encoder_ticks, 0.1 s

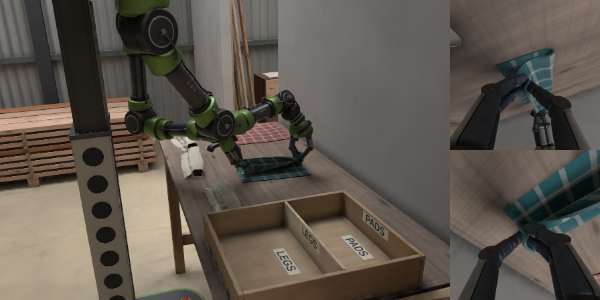R joints -29 30 67 -33 -73 -111, 652 36 75, 8 11 -99, -83 56 0, 0, tips 0 -6 146, 12 6 147, -12 6 148. L joints -51 -12 111 -62 -99 -66, 412 63 69, 50 6 -86, 38 88 28, 0, tips 0 7 147, 12 -5 148, -12 -7 147. Torso joints 711. Base. Camera -13 -1382 685, 23 91 -35, 97 -26 -4
1721,2386,2807,1668,1222,787,0,0,-6,146,12,6,147,-12,6,148,1469,1910,3308,1342,925,1294,0,0,7,147,12,-5,148,-12,-7,147,711,0,0,2048

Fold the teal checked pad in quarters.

1733,2381,2798,1681,1256,760,0,0,9,139,12,-5,141,-12,-7,141,1445,1913,3272,1327,946,1310,0,0,-8,139,12,7,142,-12,4,142,711,0,0,2048
